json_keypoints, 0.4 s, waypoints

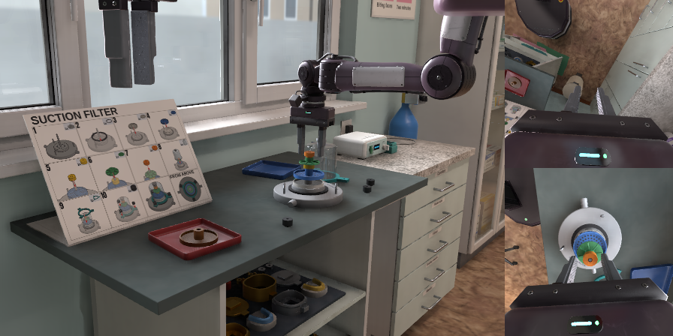R 440 -378 135, 0 0 -100, 98 -18 0, 46. L 400 496 398, 0 0 -100, 0 100 0, 30. Base. Camera 92 948 438, 35 -90 -25, -93 -37 1
{"right": {"points": [440.2, -378.3, 254.9, 407.5, -372.3, 134.9, 472.5, -384.2, 134.8]}, "left": {"points": [399.9, 496.1, 517.7, 399.8, 521.2, 397.6, 399.7, 470.9, 397.7]}, "base": [0.0, 0.0, 0.000]}

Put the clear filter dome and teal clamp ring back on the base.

{"right": {"points": [441.5, -378.8, 276.6, 408.7, -372.9, 156.6, 473.7, -384.7, 156.5]}, "left": {"points": [400.7, 496.1, 517.4, 400.6, 521.3, 397.4, 400.5, 471.0, 397.4]}, "base": [0.0, -0.1, 0.000]}
